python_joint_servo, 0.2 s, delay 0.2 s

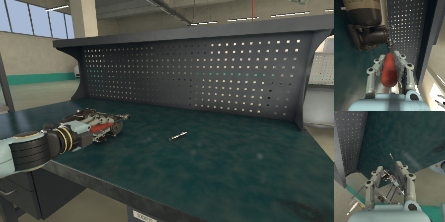R joints 114 -11 14 24 -99 -111, 699 -25 429, 28 40 -87, -69 -55 -48, 34. L joints -10 49 109 -36 -17 -13, 555 455 80, 100 5 -7, 8 -13 99, 20. Torso joints 333. Head 26 16. Camera 162 40 275, 87 42 -27, 44 -90 0
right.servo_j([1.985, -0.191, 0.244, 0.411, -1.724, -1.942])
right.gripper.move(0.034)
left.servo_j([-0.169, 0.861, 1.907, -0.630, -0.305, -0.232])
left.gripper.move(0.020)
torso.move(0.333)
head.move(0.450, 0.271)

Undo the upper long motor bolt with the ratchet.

right.servo_j([2.000, -0.192, 0.212, 0.413, -1.707, -1.948])
left.servo_j([-0.157, 1.045, 2.005, -0.091, -0.479, -0.565])
left.gripper.move(0.000)
